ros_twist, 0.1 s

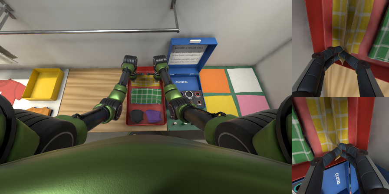R 601 -88 96, 39 0 -92, 92 0 39, 0, tips 0 -7 146, 12 4 148, -12 4 148. L 600 100 96, 39 0 -92, -92 0 -39, 0, tips 0 6 146, 12 -5 147, -12 -5 148. Base. Head 0 69. Camera 91 0 944, 36 0 -93, 0 -100 0

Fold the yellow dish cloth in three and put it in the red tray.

right_twist: {linear: {x: 0.048, y: 0.000, z: 0.060}, angular: {x: -0.08, y: -0.24, z: 0.00}}
right_gripper: {position: 0.001}
right_thumb: {thumb_x: 0.000, thumb_y: 0.000, thumb_z: 0.000}
right_index: {index_x: 0.000, index_y: 0.000, index_z: 0.000}
right_middle: {middle_x: 0.000, middle_y: 0.000, middle_z: 0.000}
left_twist: {linear: {x: 0.041, y: 0.001, z: 0.056}, angular: {x: 0.01, y: -0.24, z: -0.06}}
left_gripper: {position: 0.000}
left_thumb: {thumb_x: 0.000, thumb_y: 0.000, thumb_z: 0.000}
left_index: {index_x: 0.000, index_y: 0.000, index_z: 0.000}
left_middle: {middle_x: 0.000, middle_y: 0.000, middle_z: 0.000}
cmd_vel: {linear: {x: 0.000, y: 0.000}, angular: {z: 0.00}}
head: {pan: 0.00, tilt: 0.00}
